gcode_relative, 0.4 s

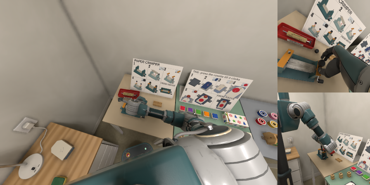R 414 -115 107, 0 0 -100, 72 -69 0, 33, tips 16 22 124, 24 70 125, 6 70 125, -10 42 58, -22 41 52. Base. Head -17 57. Camera 119 -23 779, 52 -15 -84, -29 -96 0

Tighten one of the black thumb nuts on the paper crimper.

G91 G1 X0.7 Y0.4 Z0.4 A0.1 B0.1 C23.5 S33.7
M100 (thumb) -0.6 1.2 0.0
M100 (index) -0.3 -1.2 0.7
M100 (middle) 0.0 -1.0 0.7
M100 (ring) 0.1 -1.1 5.2
M100 (little) -0.3 -1.0 3.2
